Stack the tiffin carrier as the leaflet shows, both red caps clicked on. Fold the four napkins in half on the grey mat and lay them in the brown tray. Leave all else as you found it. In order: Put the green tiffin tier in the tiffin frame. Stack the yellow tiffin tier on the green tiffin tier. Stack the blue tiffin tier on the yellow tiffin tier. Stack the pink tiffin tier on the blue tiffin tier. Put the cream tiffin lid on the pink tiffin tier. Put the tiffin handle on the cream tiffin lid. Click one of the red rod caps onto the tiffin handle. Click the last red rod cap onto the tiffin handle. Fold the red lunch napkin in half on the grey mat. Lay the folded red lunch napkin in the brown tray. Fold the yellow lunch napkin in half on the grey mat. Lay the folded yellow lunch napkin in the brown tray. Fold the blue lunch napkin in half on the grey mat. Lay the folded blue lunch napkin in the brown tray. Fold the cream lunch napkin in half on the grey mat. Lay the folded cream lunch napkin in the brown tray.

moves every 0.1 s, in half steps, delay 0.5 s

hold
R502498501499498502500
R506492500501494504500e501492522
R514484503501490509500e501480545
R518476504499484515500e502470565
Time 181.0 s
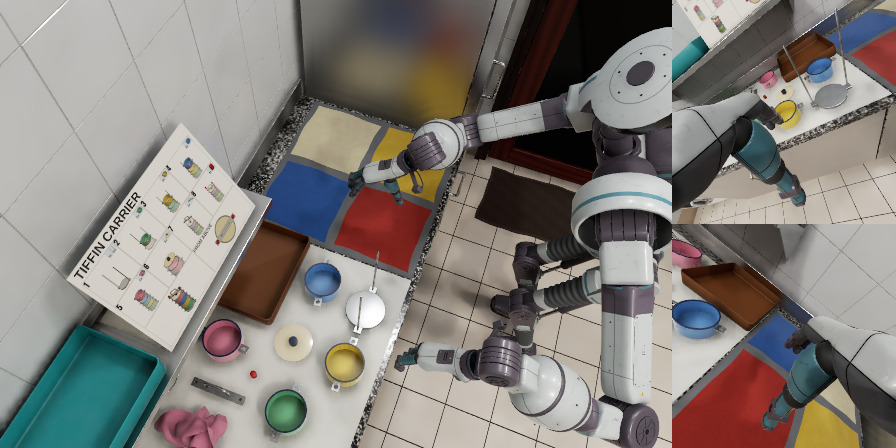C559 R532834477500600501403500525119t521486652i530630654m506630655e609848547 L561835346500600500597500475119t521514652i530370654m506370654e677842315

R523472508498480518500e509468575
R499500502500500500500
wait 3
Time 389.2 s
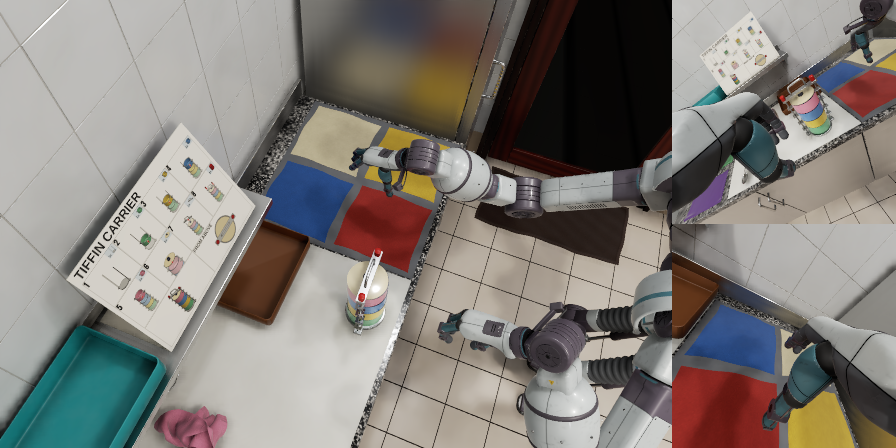C559 R530840496490599509424486564119t521486652i530630654m506630655e650854486 L576804355484599507590517461040t521472653i530411654m506411654e636837266

Le479524546
hold
hold
hold
R501500503500498500500t500503501i500497501m500497500e502496511 L498502512499500502500e505486480
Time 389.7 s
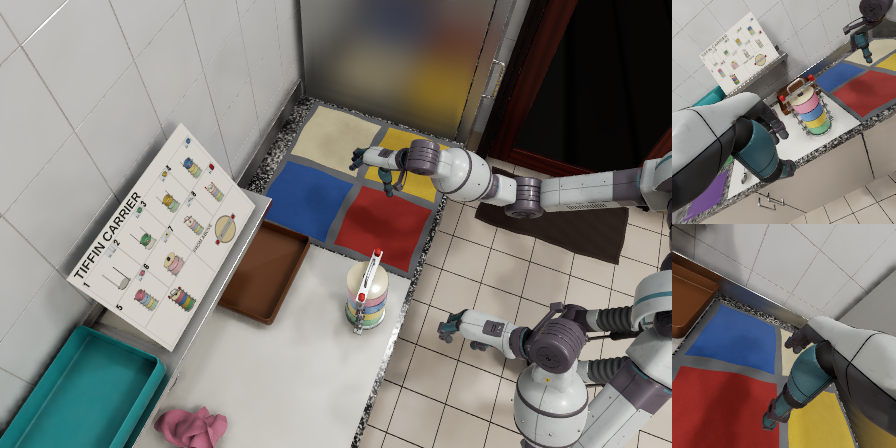C559 R530840496490599509424486564119t521486652i530630654m506630655e650854486 L576804355485599508590517461040t521472653i530411654m506411654e629850283

R501502504500496500500t500506501i500493501m500493500e505494523 L494504528501500503500e510472461
R501502509499492497500t500510501i500490501m500490500e508490532 L490508545501500503500e509454444
R500504511499488497500t500511501i500490500m500489500e509490535 L487512559502500505500e504442442
R502502513497486497500t500511500i500490500m500489500e510490538 L485514573502500505500e494432445
R502506513497486497500t500511500i500490500m500489500e512490538 L485518584504500506500e480432461
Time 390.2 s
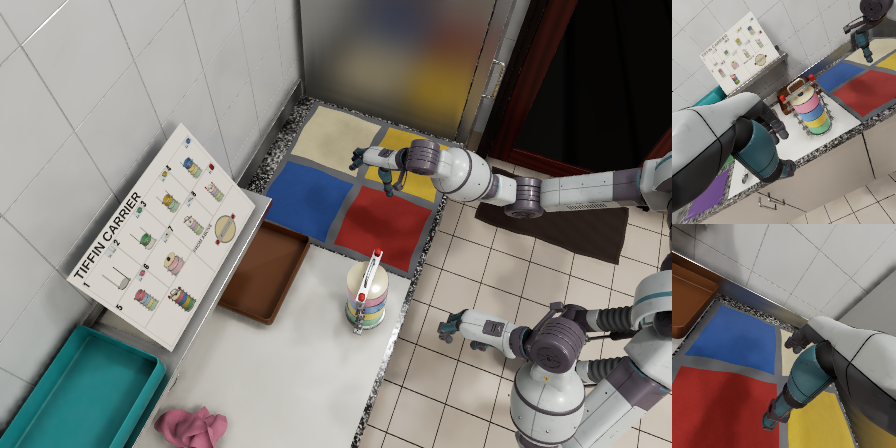C559 R530840496490599509424486564119t521486652i530630654m506630655e650854486 L576804355485599507590517461040t521472653i530411654m506411654e626853289

R500502517497486497500t500510500i500490500m500489500e511488540 L482516587506500506500e465458498
R500506517497484497500t500510500i500489500m500489500e511488540 L481518589506500508500e457496538
R501504515497484497500t500511500i500489500m500489500e512488538 L480518591506500508500
R501506515497484497500t500510500i500489500m500489500e512486536 L482518591504500508500
R501506515497484497500t500509500i500489500m500488500e512486536 L483518589504500506500
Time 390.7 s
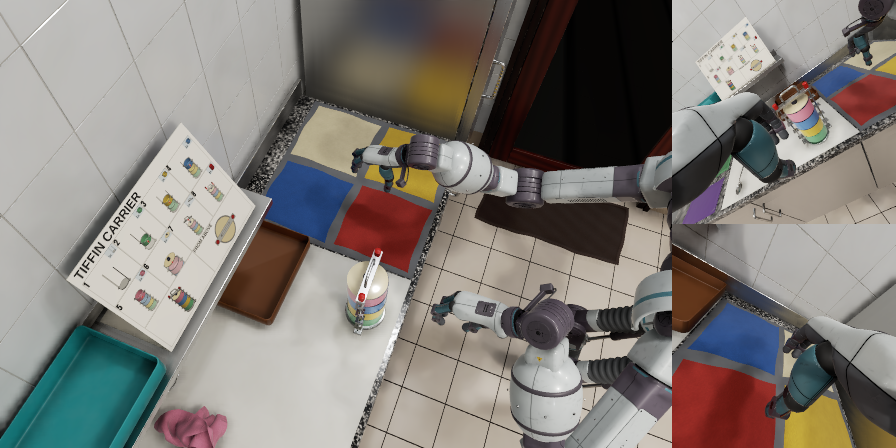C559 R530840498491599507419488557093t522501654i530614655m506615654e652852494 L572807369481598507590520461040t521472653i530411654m506411654e627841277

R503502516497484497500t500509500i500489500m500488500e512484536 L482518587504500508500
R503502514497484497500t500509500i500494500m500495500e511488529 L482522585504500506500
R501502515499484497500t500507500i500496500m500496500 L482526585
R499504515499484497500t500506499i500493499m500497499 L481532582
R501506515497486497500t500499500i500499500m500499500 L481536582499500497500
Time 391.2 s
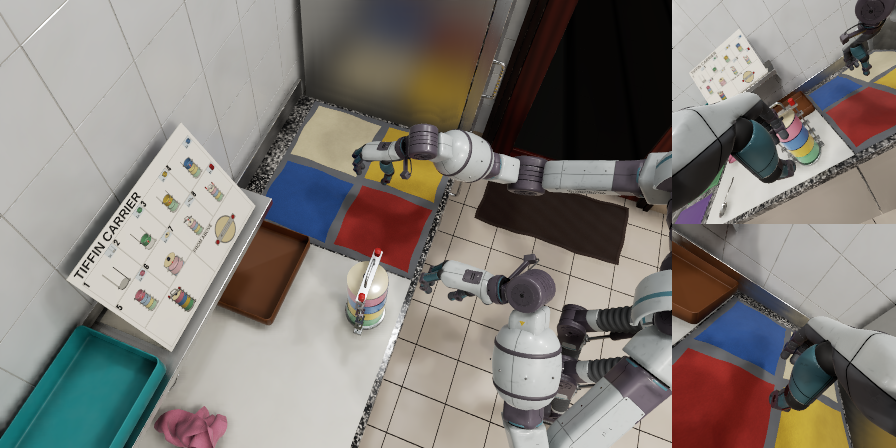C559 R530842502494600505411492546061t522517653i530598655m506598655e654848504 L567811391476597509589526462040t521472653i530411654m506411654e615838285

R501506515497486497500t500501500m500499500 L480540580498500495500
R501504515497484497500 L482542581498500495500
R501504515499484497500i500501500 L481546578499500496500
R501502515499484497500 L484544575499500496500
R502502513499486497500 L484542569498500495500
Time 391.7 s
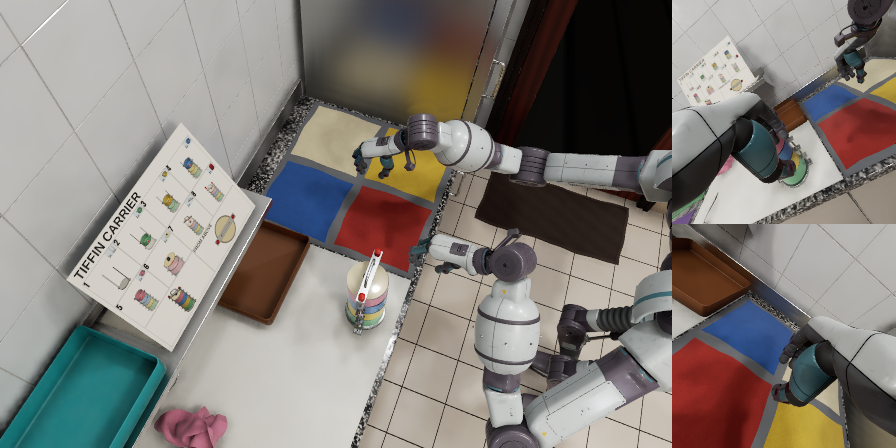C559 R531842506496600503406495533039t522528653i530586654m506588654e656845510 L562818412473596511588529463040t521472653i530411654m506411654e607844305

R502502511497488497500 L485534560498500495500
R501504509498492499500 L488526547
R500502506498494499500 L493518531
L497510514
L499504504
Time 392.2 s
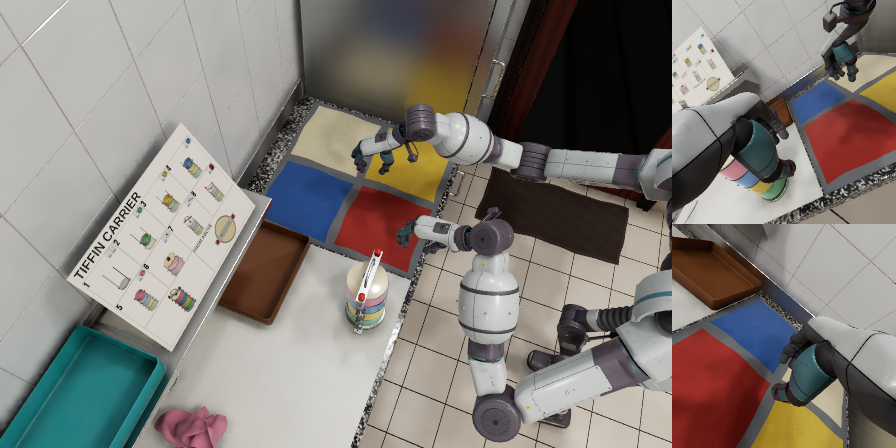C559 R531844509499600501402498520040t522528653i530588655m506588654e657844513 L558829432478597508590523462040t521472653i530411654m506411654e603850323

hold
hold
hold
Le504508508
Le520530528
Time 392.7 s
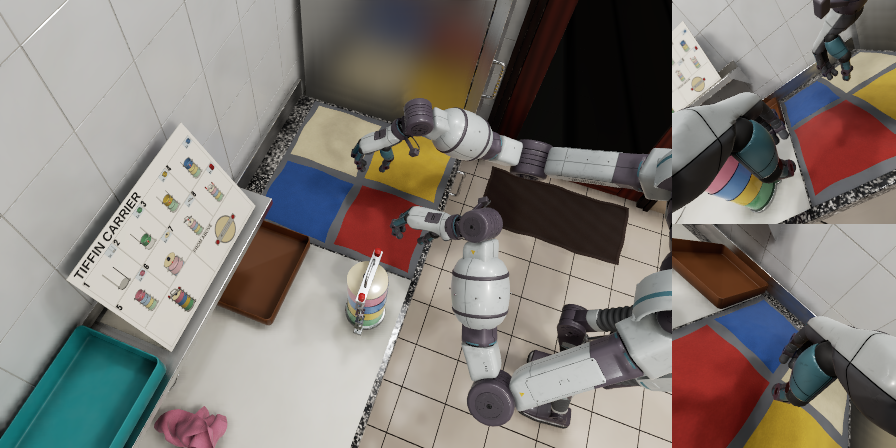C559 R531844511500600500401500514040t522528653i530588655m506588654e658842515 L555834441480598507590521462040t521472653i530411654m506411654e602852333

L502500501e534548546
Le541554557
Le542552560
L500500500500500500500e543550564
Le544546567
Le546542567
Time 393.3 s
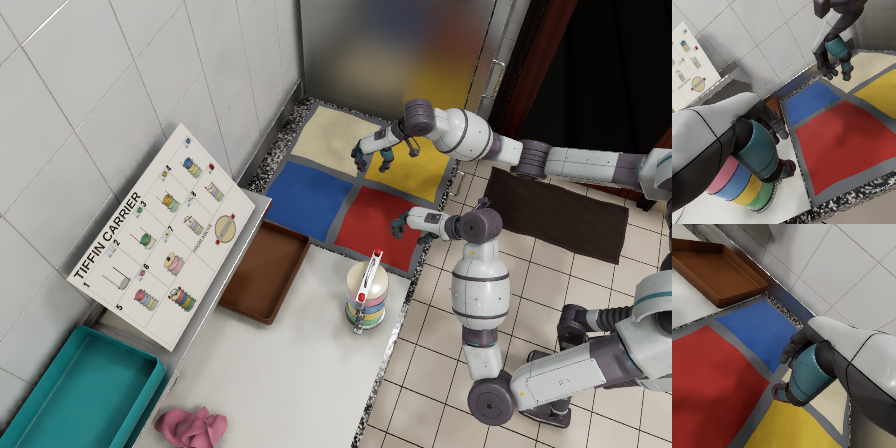C559 R531844511500600500401500514040t522528653i530588655m506588654e658843515 L555835441480598508590521462040t521472653i530411654m506411654e604854335

Le547538570
Le547534570
Le548530573
Le548524573
Le550522575
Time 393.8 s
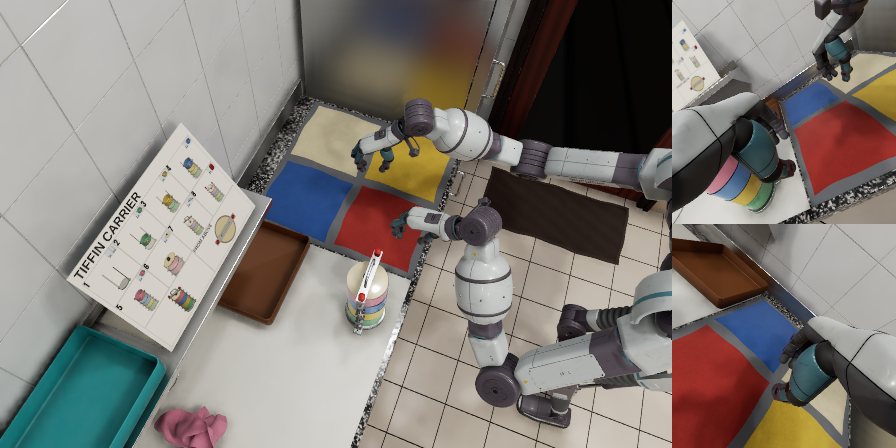C559 R531844511500600500401500514040t522528653i530588655m506588654e658843515 L555834441481598508590521462040t521472653i530411654m506411654e614867350

Le545516569
hold
L498500499
R500500500
hold
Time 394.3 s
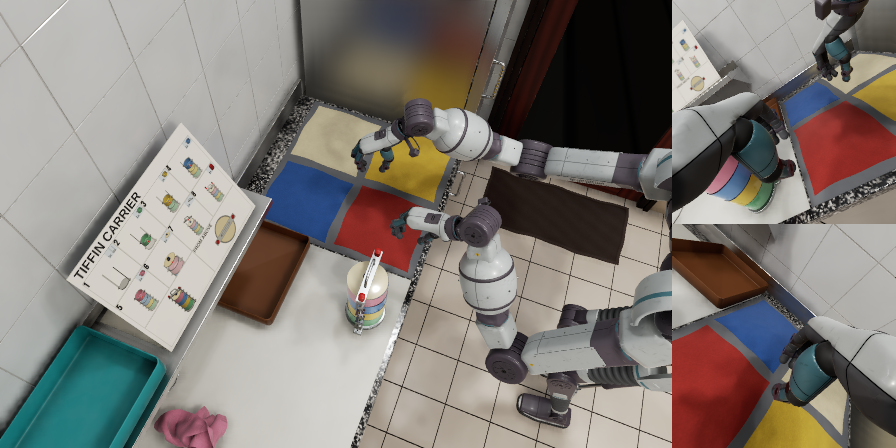C559 R531844511500600500401500514040t522528653i530588655m506588654e658843515 L556834441481598508590521462040t521472653i530411654m506411654e627876368

hold
hold
R500504500 L489504507499500497500e484492490
R499510497 L476508515e465482473
R498518495 L458516523498500495500e445470459
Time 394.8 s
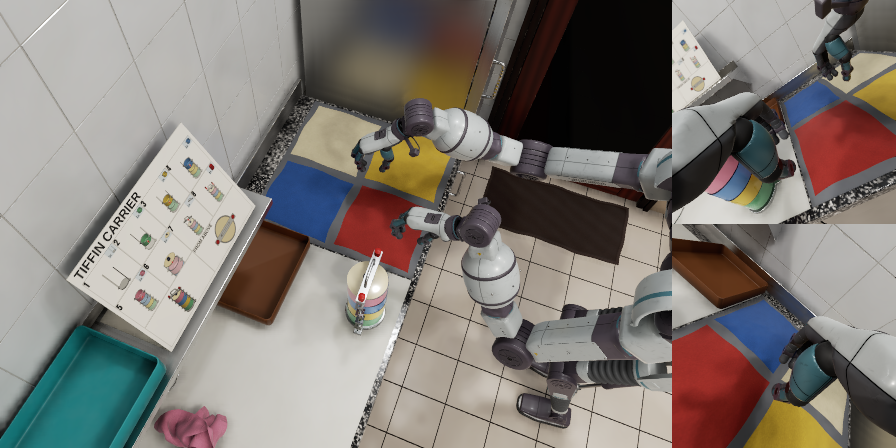C559 R531844511500600500401500514040t522528653i530588655m506588654e658843515 L555835441481598508590521462040t521472653i530411654m506411654e632878376

R498522495 L447522530497500490500e432460452
R498526495 L433526538496500488500e418444450
R498528493 L423528543496500488500e421438461
R498532493500498500500 L419532543498500489500e427438472
R498530493 L418534541498500489500e446448496
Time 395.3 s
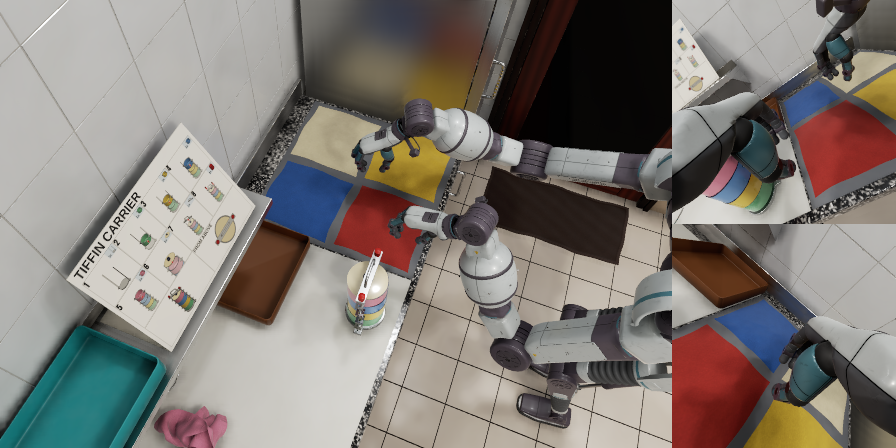C559 R531845511500600500401500514040t522528653i530588655m506588654e658843515 L553835442482598507590520462040t521472653i530411654m506411654e629877374

R498530495 L418538534499498491500e465462515
R498528495 L420540533498498493500
R499532496 L421546531500496494500
R501530496 L423546530500496494500e469460508
R501530498 L435550521499498496500e472464496
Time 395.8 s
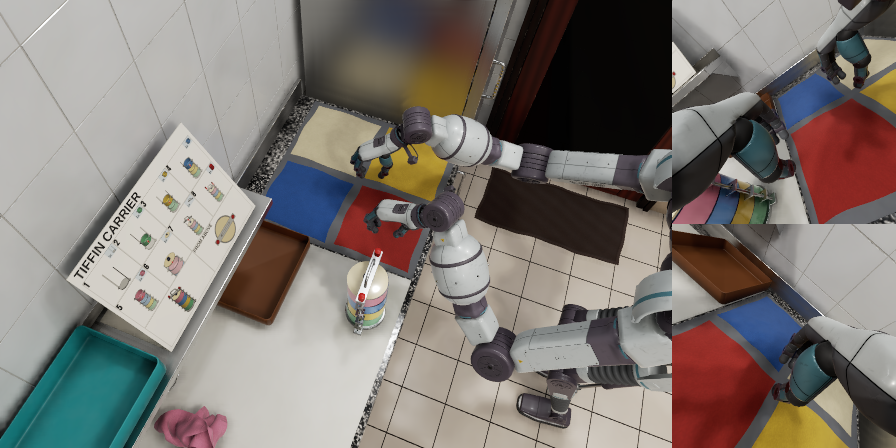C559 R531851509500600500401500514040t522528653i530588655m506588654e659846513 L537842451491600502592509462040t521472653i530411654m506411654e611863364

R500524500 L447548511e484480496
R500518500 L472546507502500501500
R500512500 L490536503
L500522500
R501502498
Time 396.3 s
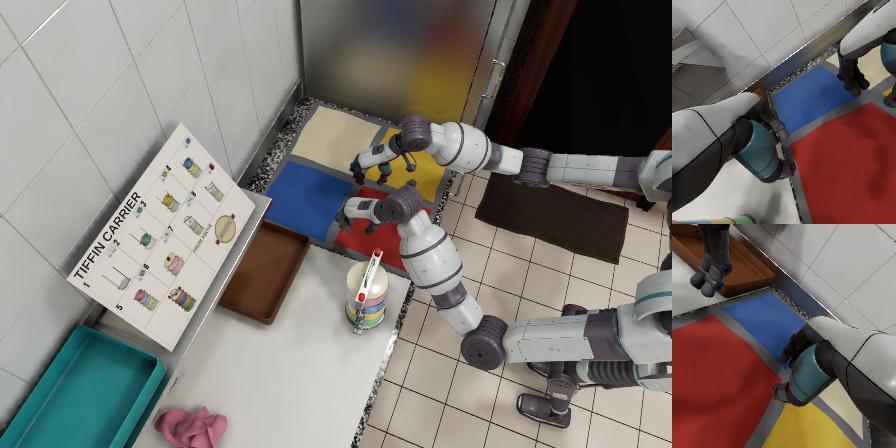C559 R530859508500600500401500513040t522528653i530588655m506588654e661849512 L517853459499600500593501464040t521472653i530411654m506411654e603854369

L500500500
hold
hold
R500504500 L500504500
R500510500 L500510500
